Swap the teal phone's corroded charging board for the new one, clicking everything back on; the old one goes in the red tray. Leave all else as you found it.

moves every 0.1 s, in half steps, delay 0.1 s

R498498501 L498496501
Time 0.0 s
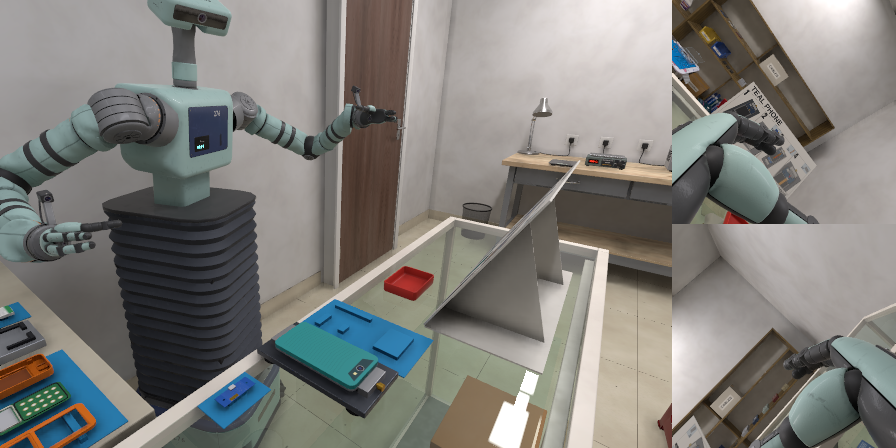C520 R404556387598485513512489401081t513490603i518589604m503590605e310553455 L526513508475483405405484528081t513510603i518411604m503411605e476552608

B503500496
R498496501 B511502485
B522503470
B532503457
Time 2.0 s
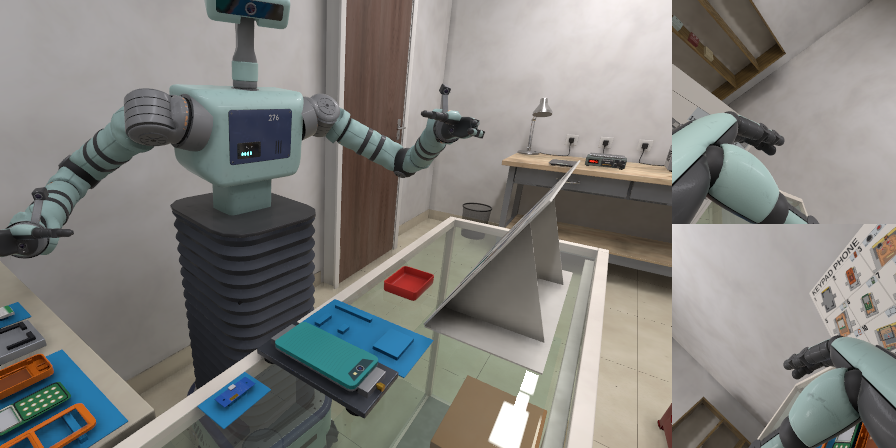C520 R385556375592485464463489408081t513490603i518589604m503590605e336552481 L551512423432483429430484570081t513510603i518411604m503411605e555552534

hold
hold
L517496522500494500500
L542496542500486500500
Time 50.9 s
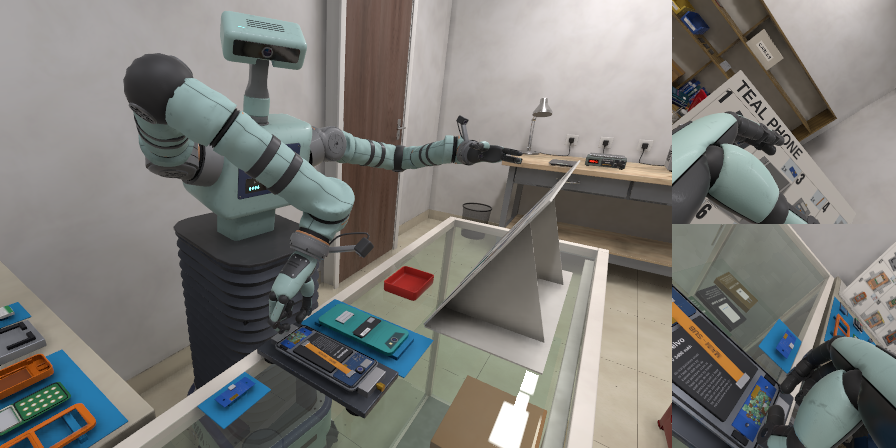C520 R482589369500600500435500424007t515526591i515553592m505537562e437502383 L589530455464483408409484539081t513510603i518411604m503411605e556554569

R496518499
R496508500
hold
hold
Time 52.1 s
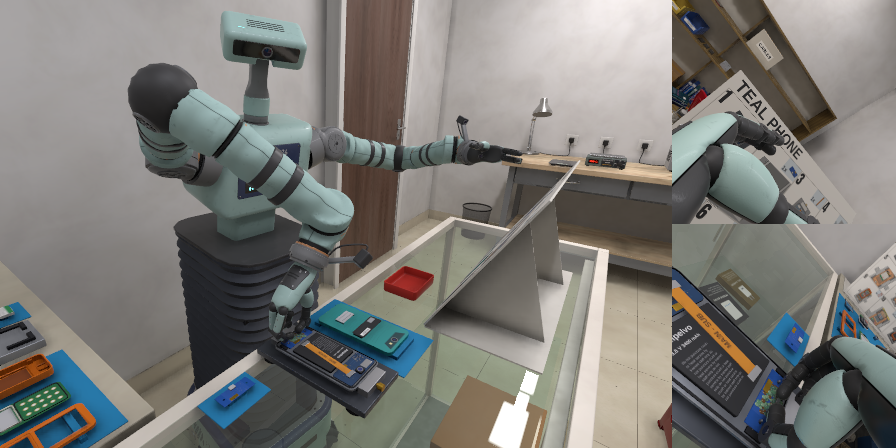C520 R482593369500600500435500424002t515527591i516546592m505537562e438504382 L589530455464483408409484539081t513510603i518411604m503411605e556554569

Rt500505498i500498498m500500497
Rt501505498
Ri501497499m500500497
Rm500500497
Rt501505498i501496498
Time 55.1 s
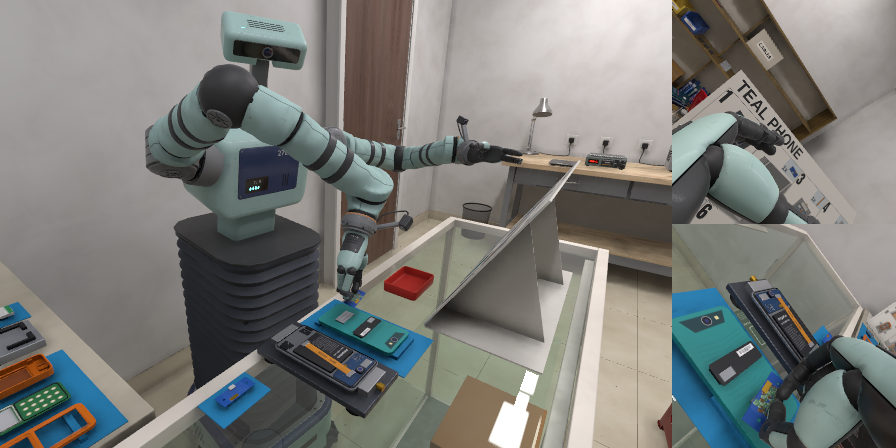C520 R508587393499600500457500410001t515529590i516546592m505538553e457503395 L589530455464483408409484539081t513510603i518411604m503411605e556555569

R573496567501478498500
R573496567501478498500
R570496568501478498500
R571496566501478498500
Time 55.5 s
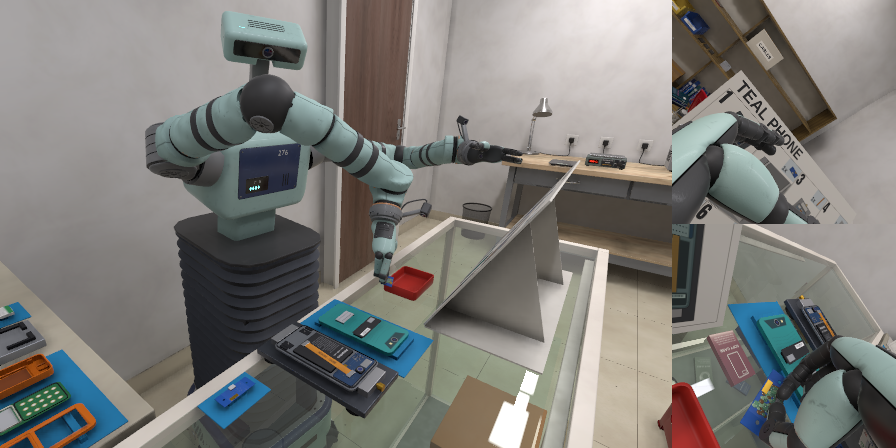C520 R525587408499600500473500404001t515528591i516546591m506538552e469506407 L589530455464483408409484539081t513510603i518411604m503411605e556554569

R568498563499478497500
R552506548499484497500
R533512532501490498500
R516508515501494498500
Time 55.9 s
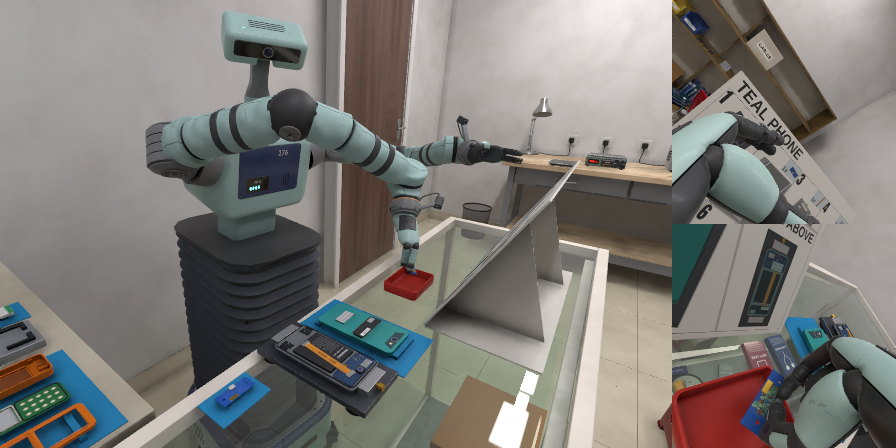C520 R538588420499600500486500401001t515528591i516546591m506538552e478511420 L589530455464483408409484539081t513510603i518411604m503411605e556554569

hold
R496498499
hold
R496498500501500498500
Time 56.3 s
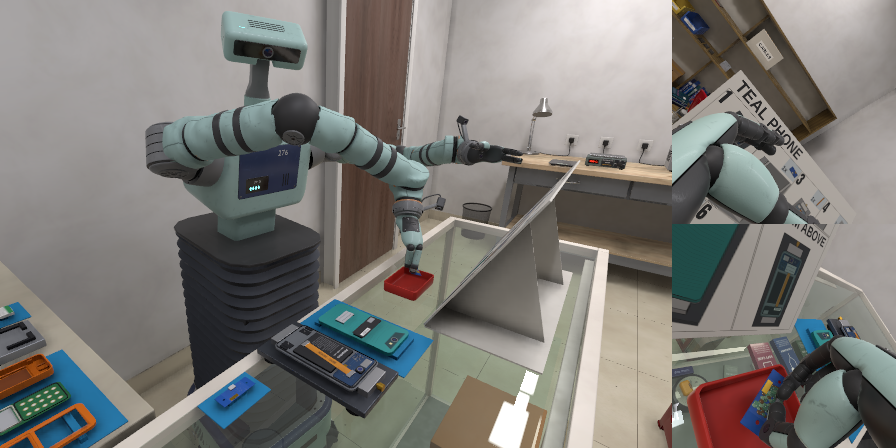C520 R540589421500600500488500401001t515528591i516546591m506538552e479513422 L589530455464483408409484539081t513510603i518411604m503411605e556554569

R494506500504502491500
R491516496508504486500
R491528496508504486500
R491534496505504491500
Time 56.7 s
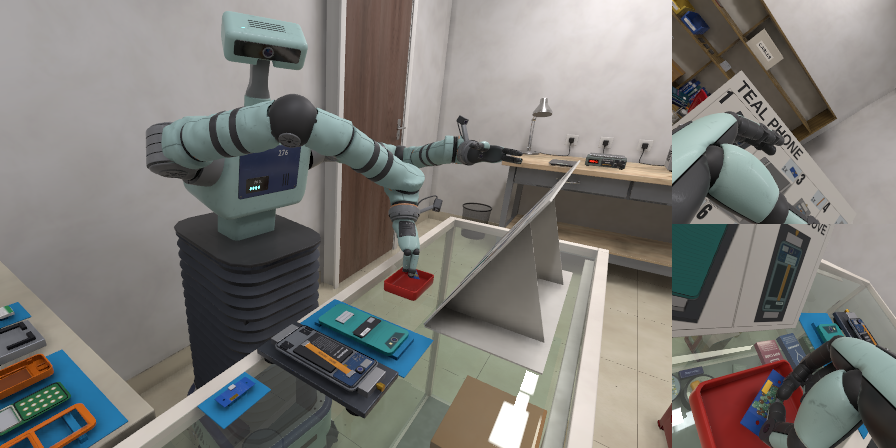C520 R539592421507600503487504401001t515528591i516546591m506538552e478513418 L589530455464483408409484539081t513510603i518411604m503411605e556554569

R494528498
R496520500501502498500
R497510501
hold
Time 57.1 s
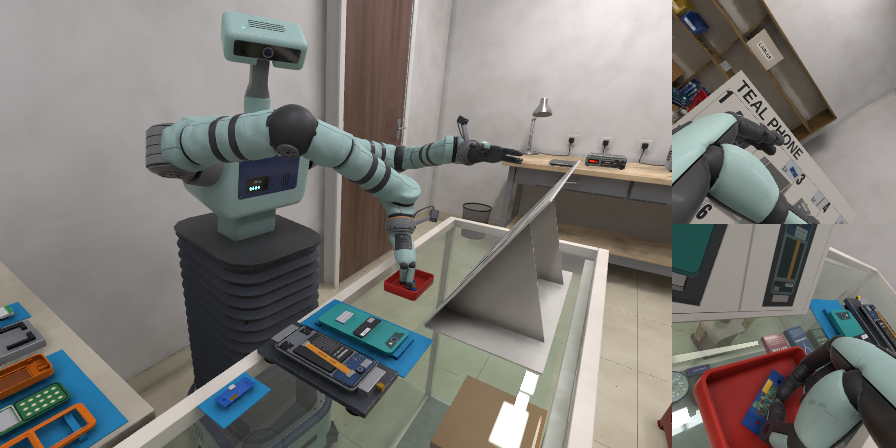C520 R539599421510599505485506401001t515528591i516546591m506538552e478517416 L589530455464483408409484539081t513510603i518411604m503411605e556554569

hold
Rt500504498i501497498
Rt500501500i500499500
Rt500499500i500501500
Rt500498500
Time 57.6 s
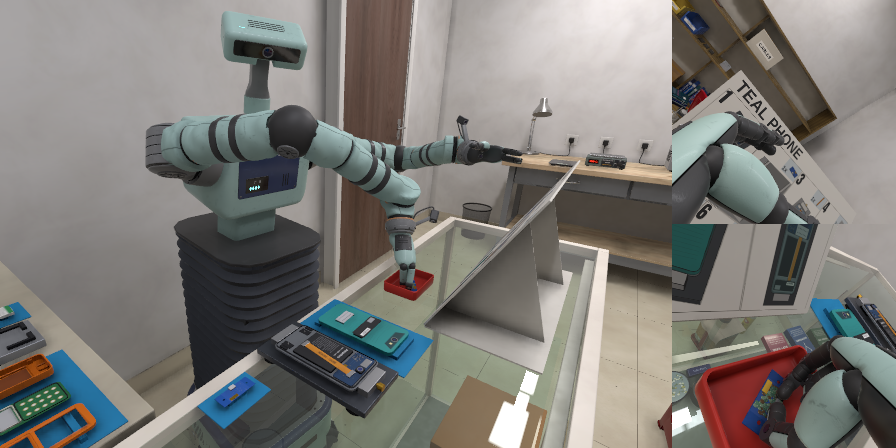C520 R539599421510599505485507401001t515528591i516546591m506538552e478518416 L589530455464483408409484539081t513510603i518411604m503411605e556554569

R496498500t500497500i500503500
Rt500496500i499506500m500499502
Rt500498500i499506500m500499505
Ri499505501
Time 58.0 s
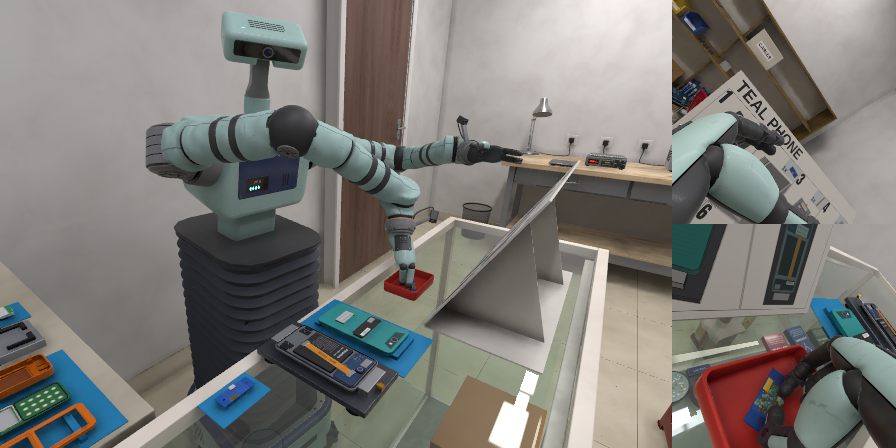C520 R539599421510599505485506401006t514525591i515550591m506537553e478518416 L589530455464483408409484539081t513510603i518411604m503411605e556554569

Ri499503501
Ri499503501
hold
hold
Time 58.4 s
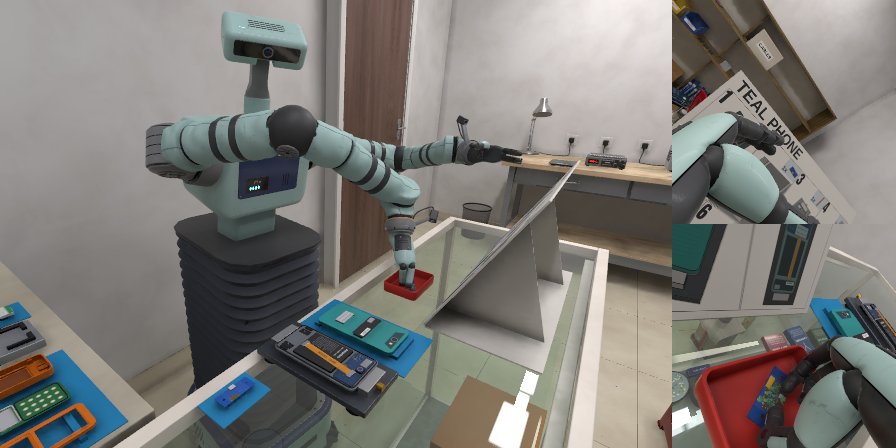C520 R539599421510599505485506401008t514525591i515553591m505537557e478518416 L589530455464483408409484539081t513510603i518411604m503411605e556554569

Ri500501500
R496488499
R496470499
R487448491i500499500m500500502
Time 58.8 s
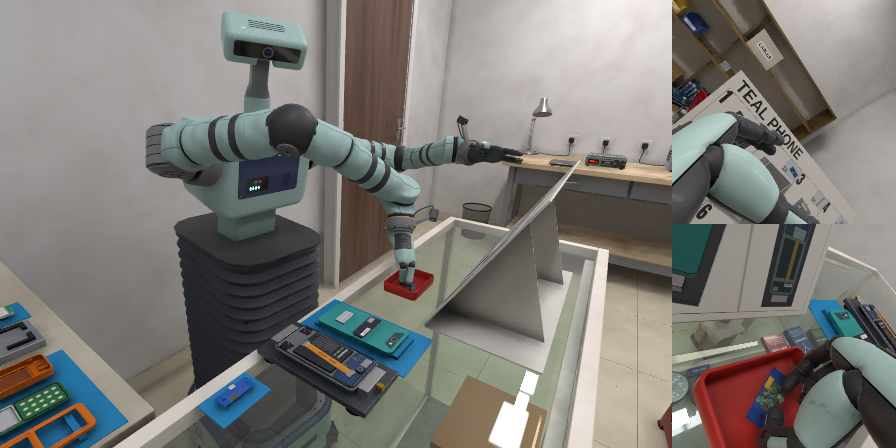C520 R539597421510599505485506401008t514525591i515554591m505537557e478517415 L589531455464483408409484539081t513510603i518411604m503411605e556554569

R473432477500504500500t500501500m500500504e471454474
R454440459499510502500e464460460
R434468438500514504500m500500503
R422492425500516504500
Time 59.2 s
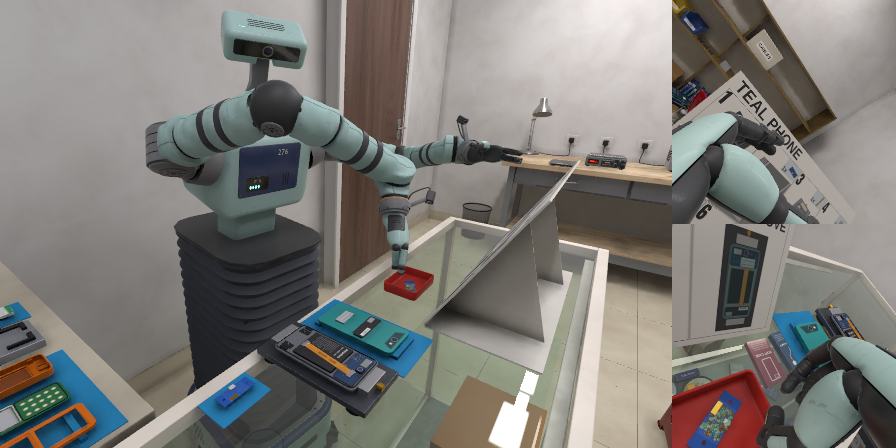C520 R531585414510599504480506402007t515525591i515554591m505537561e472508410 L589530455464483408409484539081t513510603i518411604m503411605e556554569

R417498421499518504500
R417498421499518504500
R418496423500518506500
R418498423500518506500
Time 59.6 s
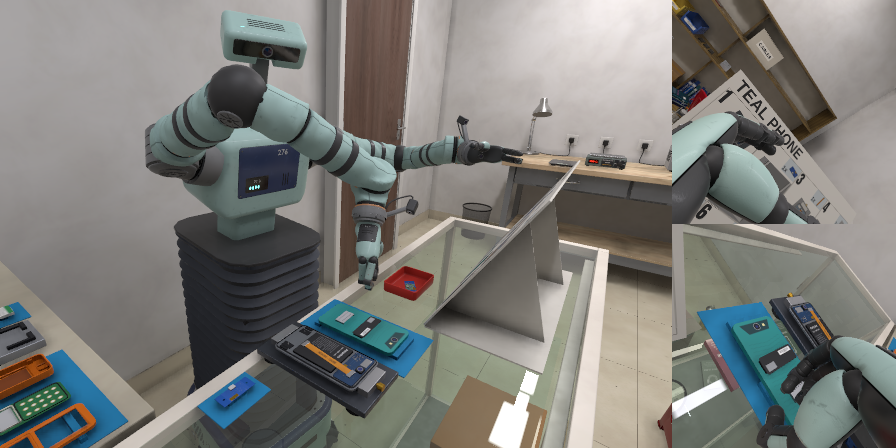C520 R514585397508600503468505405007t515525591i515554591m506537562e459503397 L589530455464483408409484539081t513510603i518411604m503411605e556554569

R418498423499518504500
R418498423499518504500
R419498421498518506500
R419498421498518506500
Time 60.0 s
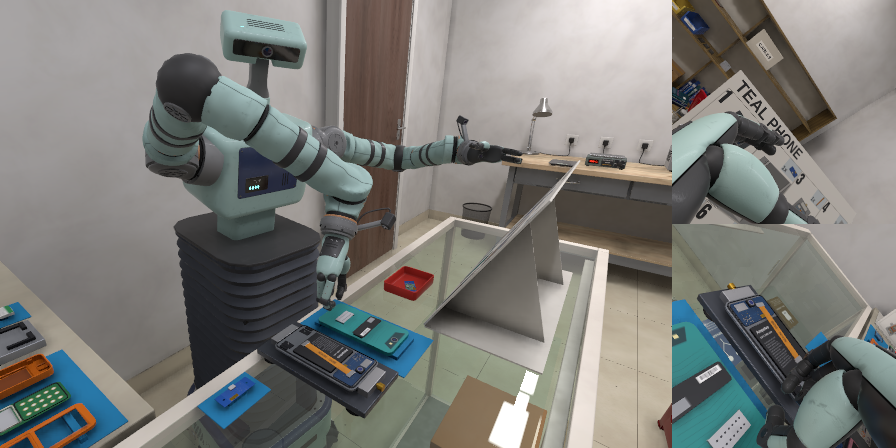C520 R497585380506600502456504411007t515525591i515554591m505537562e445501387 L589530455464483408409484539081t513510603i518411604m503411605e556554569

R418496423500518504500
R418496423500518504500
R420498424499518504500
R420500424498518506500
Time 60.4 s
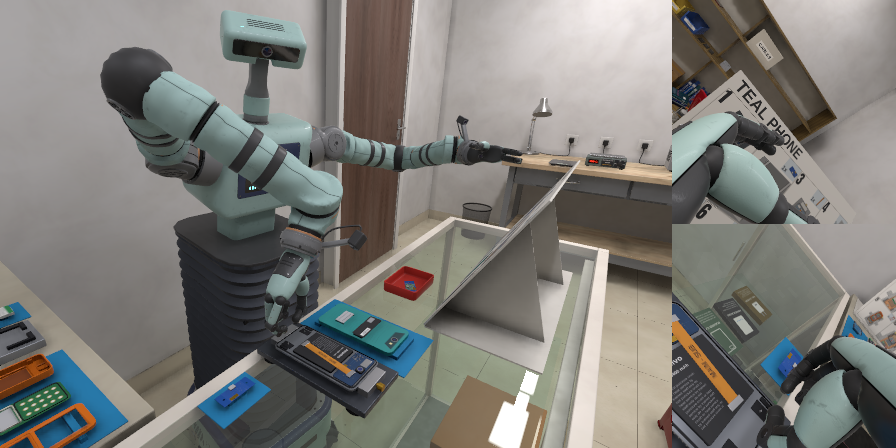C520 R479585362503600501444503417007t515525591i515554591m505537562e431500381 L589530455464483408409484539081t513510603i518411604m503411605e556554569

R420502424498518506500
R435514441499514504500e456528481
R459532463497508501500e476540480
R479534481e494530487
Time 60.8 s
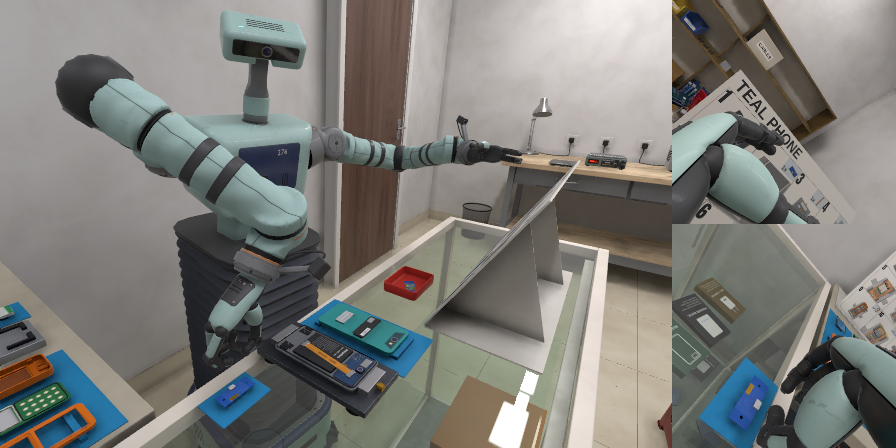C520 R464588348500600501435501424007t515526591i515554591m505537562e419502378 L589530455464483408409484539081t513510603i518411604m503411605e556554569

R493516495e500516494
Re507506498
hold
hold
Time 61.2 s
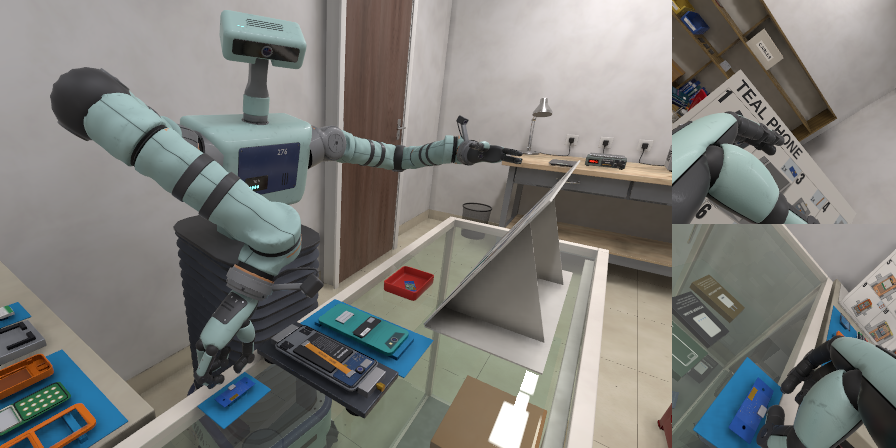C520 R463592346500600500434500425007t515525591i515554591m506537562e418506376 L589530455464483408409484539081t513510603i518411604m503411605e556554569

R498512499
R498526499
R497526501
R499518502
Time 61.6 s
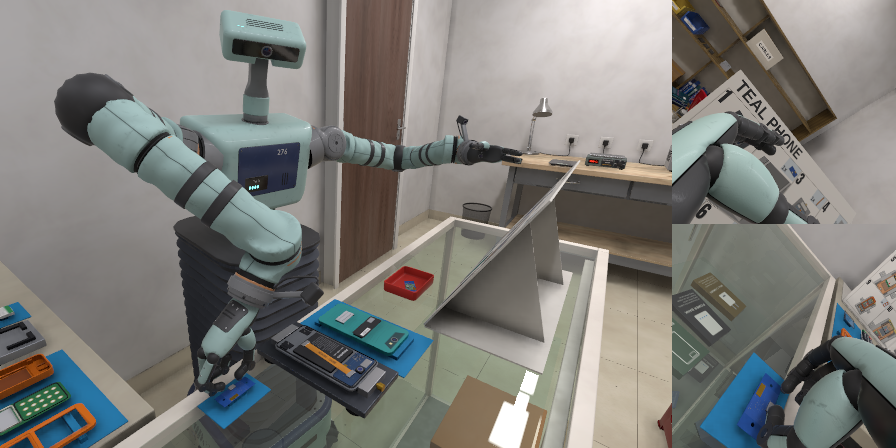C520 R463596346500600500434500425007t515525591i515554591m505537562e419508375 L589530455464483408409484539081t513510603i518411604m503411605e556554569

R499508502
hold
Rt500501500i500498501
Rt500504500i500496501
Ri500496500
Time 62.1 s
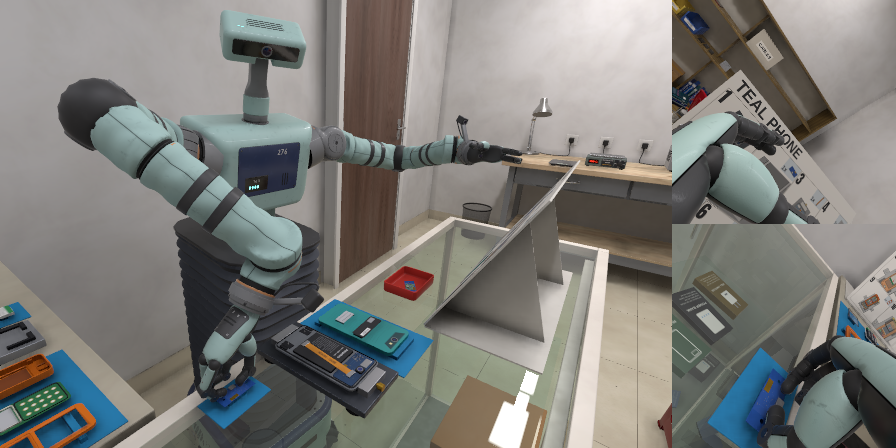C520 R463598346500600499434500425006t515526591i515553591m506537562e420510375 L589530455464483408409484539081t513510603i518411604m503411605e556554569

Ri501495500
Rt500498500i500495500
hold
Ri500496500
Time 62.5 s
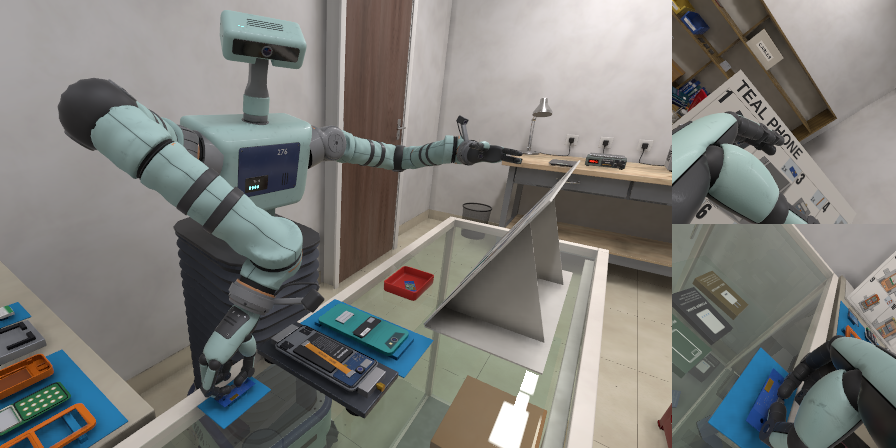C520 R463598346500600499434500425001t514528591i515547591m506537562e420510375 L589530455464483408409484539081t513510603i518411604m503411605e556554569

Rt500501499i500499499
Rt501504498i501498498m500500499
Rm500500497
Rt500504499i500497499
Rt500504499i500496499m500500497
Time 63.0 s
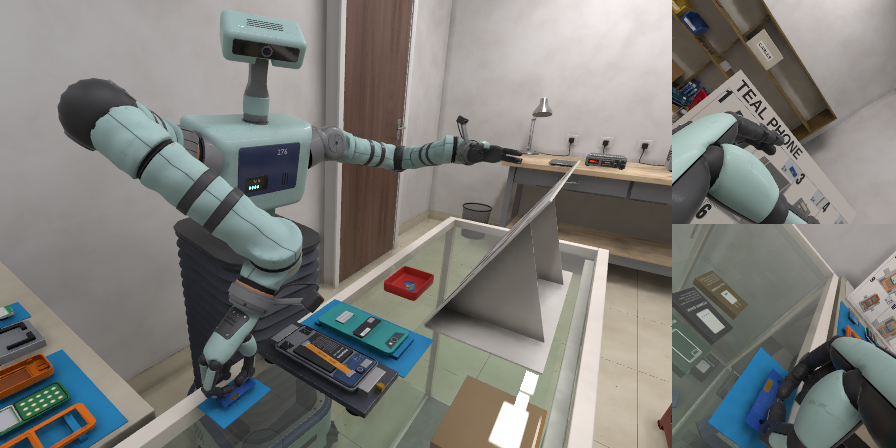C520 R463598346500600500434500425001t515528590i516546591m506537560e420510375 L589530455464483408409484539081t513510603i518411604m503411605e556554569

Rm500500497
Rt501505499i501496498
Rm500500497
R497496501
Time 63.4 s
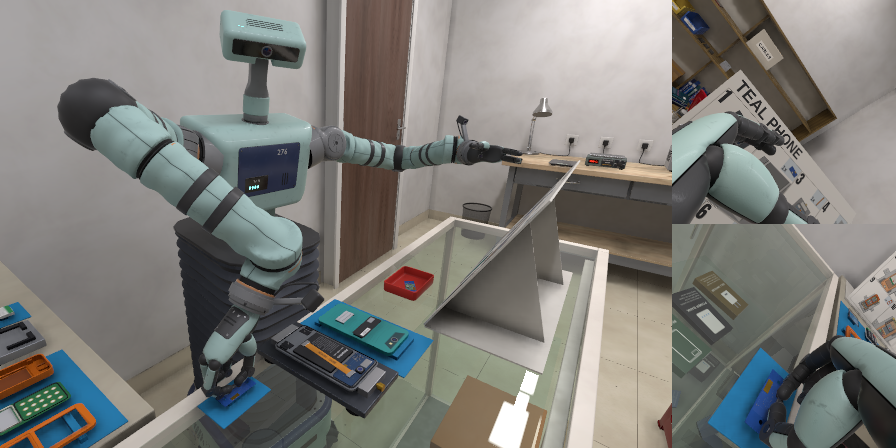C520 R463598346500600500434500425000t515528590i516546591m506537557e420510375 L589530455464483408409484539081t513510603i518411604m503411605e556554569

R497484501
R500470504m500500498
R511456517
R525450531
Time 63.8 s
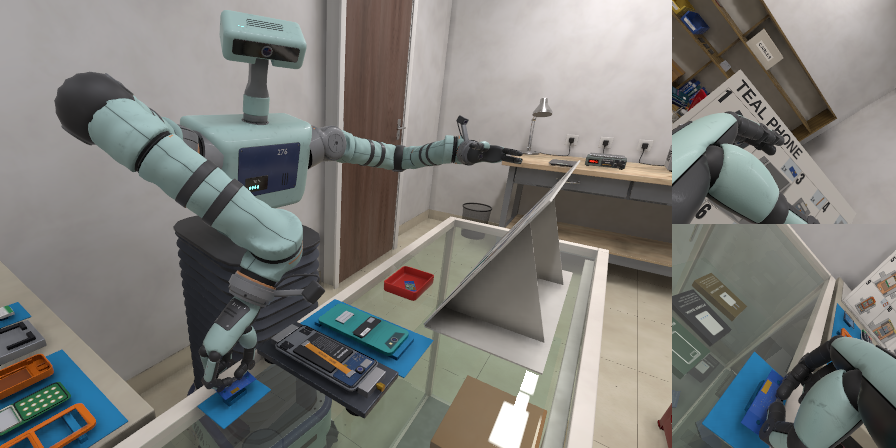C520 R464594347500600500434500425000t515529591i516546591m506537554e419508375 L589530454464483408409484539081t513510603i518411604m503411605e556554569

R541464550m500501499
R552486565502498501500
R557496569
R554500566
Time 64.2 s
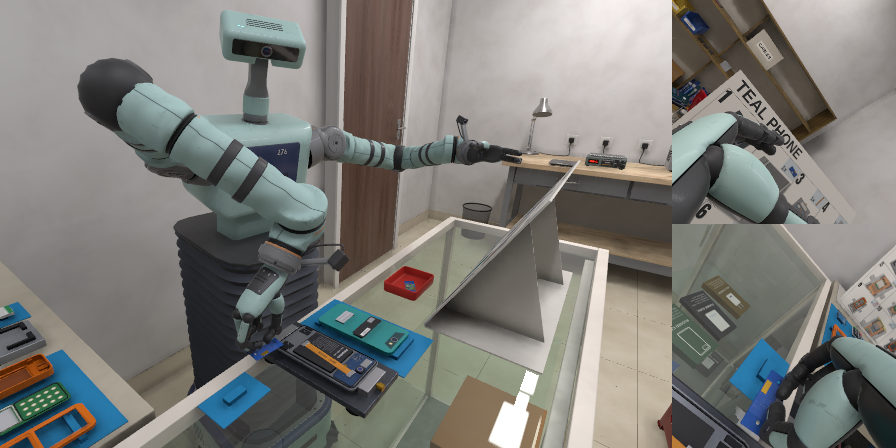C520 R474588359500600500435500424001t515529591i516546591m506538553e425503378 L589530455464483408409484539081t513510603i518411604m503411605e556554569

R541504550
R525508535
R511506517
R500502504
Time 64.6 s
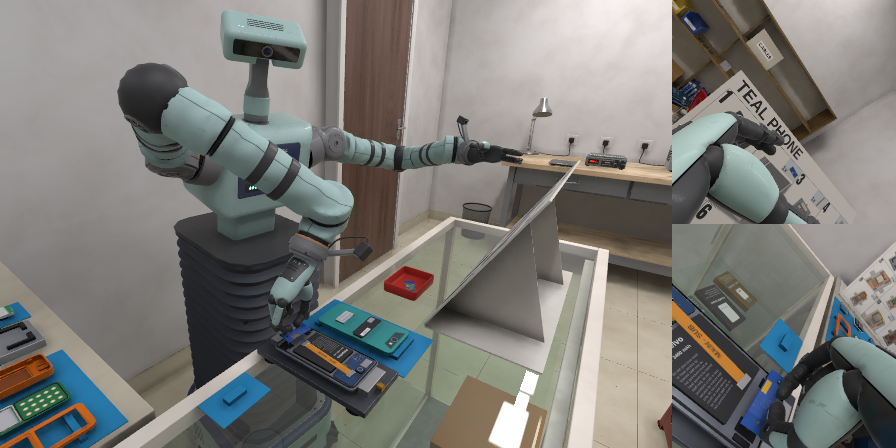C520 R482589369500600500435500424001t515529591i516546591m506538553e435504381 L589530455464483408409484539081t513510603i518411604m503411605e556554569

hold
hold
R496500499499498491500
R496504500496498481500
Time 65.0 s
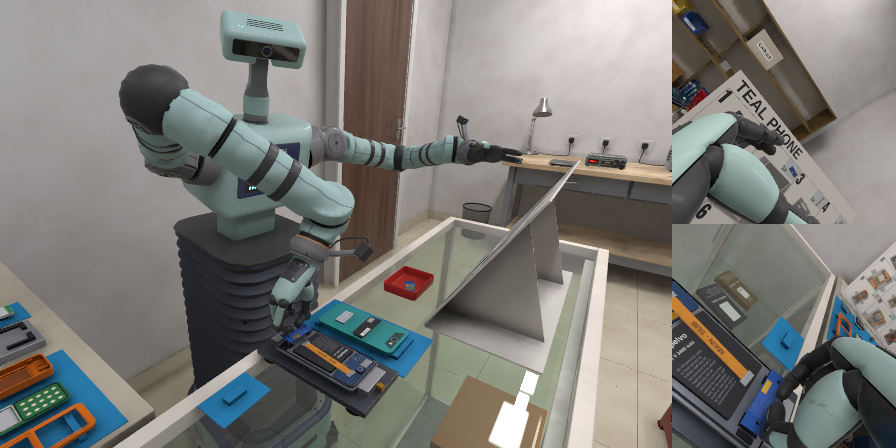C520 R482590369501600500435501424001t515529591i516546591m506538553e436505381 L589530455464483408409484539081t513510603i518411604m503411605e556554569

R494506500496498481500
R494506500499498487500
R497508501
R498508499499500497500
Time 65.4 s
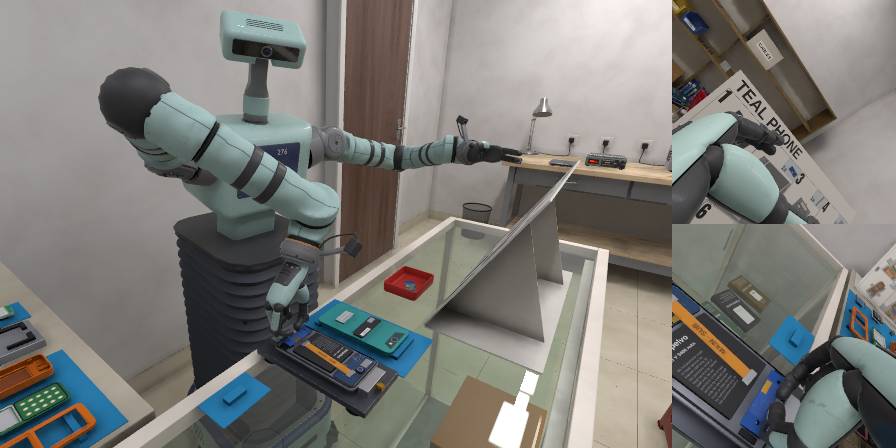C520 R482592369512599498437507423001t515528591i516546591m506538553e431506379 L589530455464483408409484539081t513510603i518411604m503411605e556554569

R498504499
hold
hold
Rt500503498i500497498
Rt500501499i500499499
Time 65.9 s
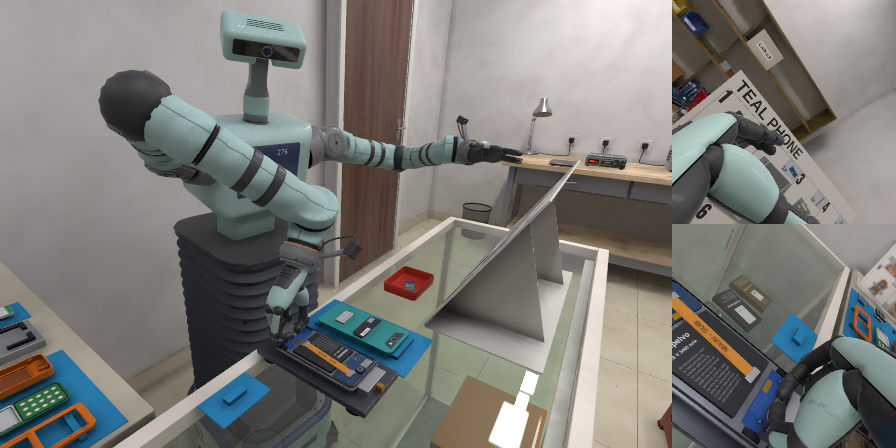C520 R482593369513599498437507423001t515529591i516546591m506538553e431507378 L589530455464483408409484539081t513510603i518411604m503411605e556554569

Rt500499500i500501500
Rt500499500i500502500
Rt500498500i500503500
Rt500497500i500503500
Rt500496500i500504500
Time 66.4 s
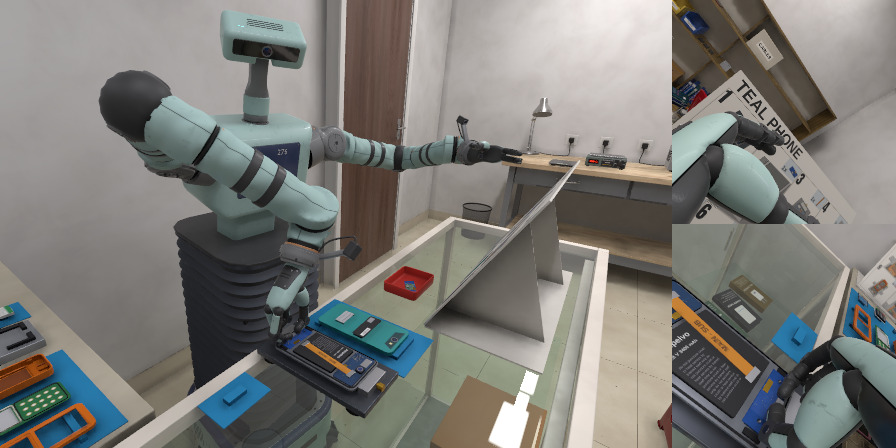C520 R482593369513599498437507423003t515527590i516548591m506538553e431507378 L589530455464483408409484539081t513510603i518411604m503411605e556554569

Rt500498500
hold
hold
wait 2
R501486496
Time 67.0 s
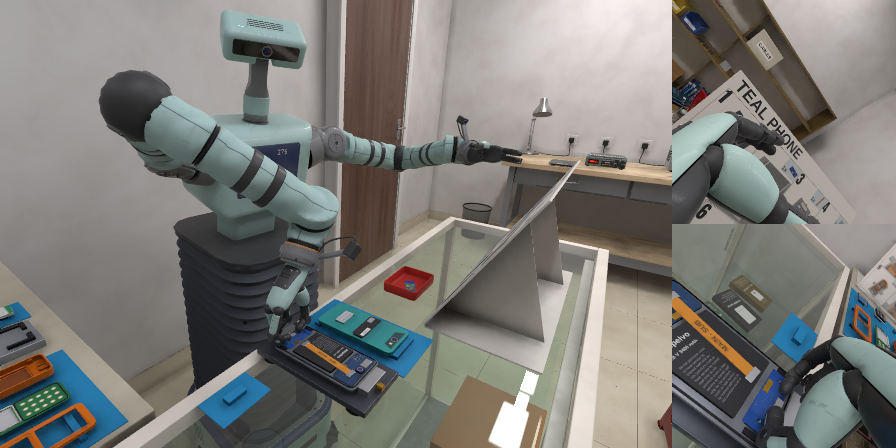C520 R482593369513599498437507423007t515525590i516551591m506538553e431507378 L589530455464483408409484539081t513510603i518411604m503411605e556554569

R505474491500504504500t500499500i499503500m500499502
R513474484502508511500m500499505
R520480476502512516500m500499506
R519486477503512514500m500499506
